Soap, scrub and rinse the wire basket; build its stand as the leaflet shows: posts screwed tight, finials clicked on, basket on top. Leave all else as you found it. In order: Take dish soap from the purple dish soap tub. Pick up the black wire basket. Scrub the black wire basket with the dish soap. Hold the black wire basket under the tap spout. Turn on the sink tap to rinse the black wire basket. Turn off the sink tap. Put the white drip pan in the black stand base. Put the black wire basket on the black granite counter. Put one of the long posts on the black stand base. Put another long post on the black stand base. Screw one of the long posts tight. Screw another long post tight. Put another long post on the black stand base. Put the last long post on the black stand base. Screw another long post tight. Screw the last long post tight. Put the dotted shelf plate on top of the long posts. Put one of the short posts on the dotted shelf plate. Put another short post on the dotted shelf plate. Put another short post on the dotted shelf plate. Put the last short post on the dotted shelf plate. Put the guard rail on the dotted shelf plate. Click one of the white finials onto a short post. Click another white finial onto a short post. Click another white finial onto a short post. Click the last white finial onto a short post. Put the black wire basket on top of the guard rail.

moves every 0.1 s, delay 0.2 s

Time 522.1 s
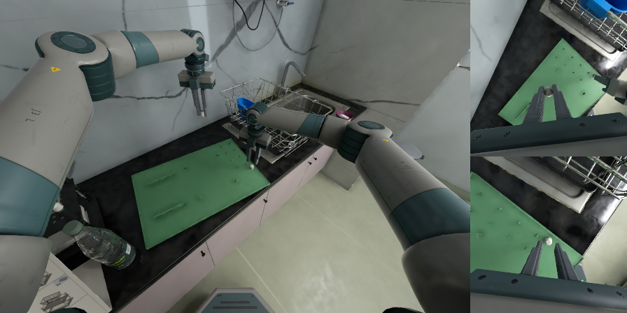C546 R518655388500600500586500450029e583575333 L462604412500600500598500482020e422529336 E500546

R501533501
R501531501
R500521499
hold
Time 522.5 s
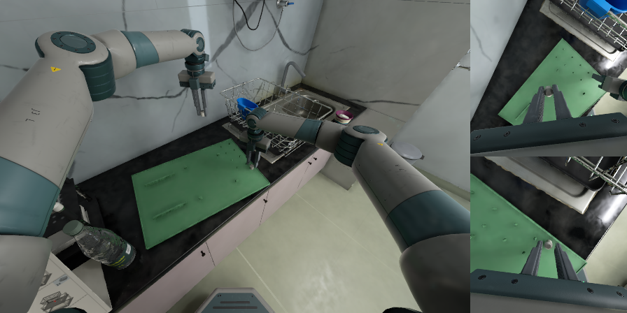C546 R519663389500600500586500450029e581580332 L462604412500600500598500482020e422529336 E500546

hold
hold
hold
R500500498500500500471
